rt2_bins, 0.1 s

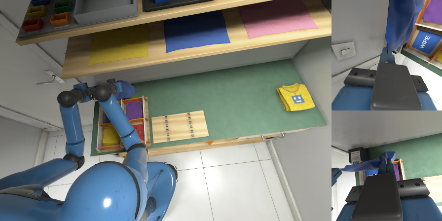R 612 -56 325, 67 1 -75, 2 -100 0, 3. L 608 106 325, 67 1 -74, -74 -1 -67, 2. Base. Camera 114 -368 1044, 39 7 -92, -8 -99 -11

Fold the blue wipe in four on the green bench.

0 128 128 128 128 128 128 239 128 128 128 128 128 128 255 128 112 128
